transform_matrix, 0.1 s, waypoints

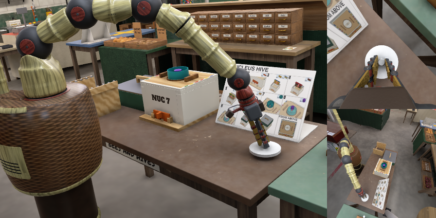R 412 -735 55, 18 -26 -95, -82 -58 0, 22. Base. Camera -771 -1105 676, 77 54 -35, 53 -84 -12
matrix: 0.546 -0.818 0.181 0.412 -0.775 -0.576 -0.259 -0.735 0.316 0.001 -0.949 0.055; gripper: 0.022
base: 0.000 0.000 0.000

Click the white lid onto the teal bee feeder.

matrix: 0.549 -0.817 0.174 0.438 -0.778 -0.576 -0.252 -0.682 0.306 0.003 -0.952 0.118; gripper: 0.009
base: 0.000 -0.001 0.000
